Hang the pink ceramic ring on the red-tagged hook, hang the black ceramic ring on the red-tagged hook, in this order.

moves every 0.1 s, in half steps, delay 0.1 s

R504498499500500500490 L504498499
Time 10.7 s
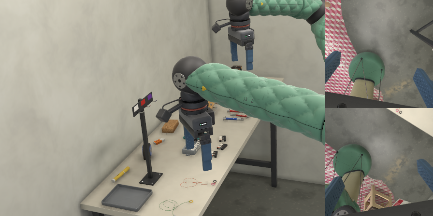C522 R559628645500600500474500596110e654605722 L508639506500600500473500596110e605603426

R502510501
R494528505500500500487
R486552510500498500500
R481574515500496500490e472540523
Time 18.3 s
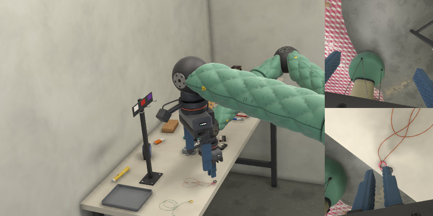C522 R528753670500600500454500589013e626658739 L508639506500600500473500596110e605603426

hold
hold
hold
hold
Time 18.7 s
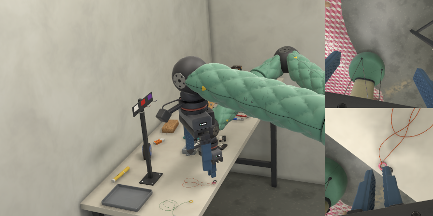C522 R528753670500600500454500589013e626658739 L508639506500600500473500596110e605603426

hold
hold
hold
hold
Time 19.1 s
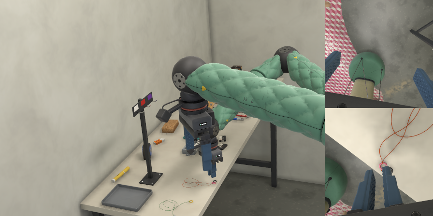C522 R528753670500600500454500589013e626658739 L508639506500600500473500596110e605603426

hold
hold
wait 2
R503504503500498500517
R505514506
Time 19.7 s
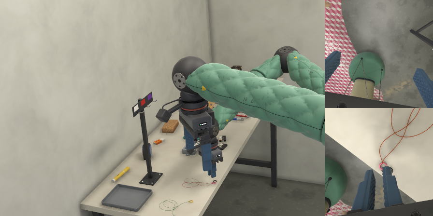C522 R528753670500600500454500589013e626658739 L508639506500600500473500596110e605603426

R504528507500496500500
R503534505
R503532505502496501500
R503526503
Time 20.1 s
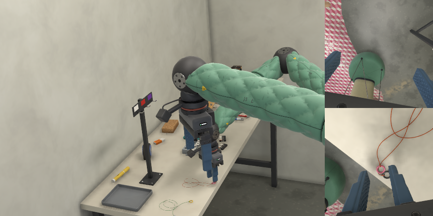C522 R528760671501600500452500588030e625660739 L508639506500600500473500596110e605603426

R502518499
R502512499499500502500
R502506499
R502502499
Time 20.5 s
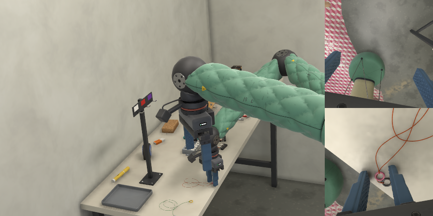C522 R528764672500600500451500587030e624661739 L507639506500600500473500596110e605603426

R502500499
R502500499500500500483
hold
hold
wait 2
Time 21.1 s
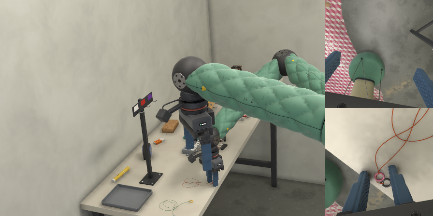C522 R528764672500600500451500587030e624662739 L508639506500600500473500596110e605603426

hold
hold
hold
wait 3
R500486500
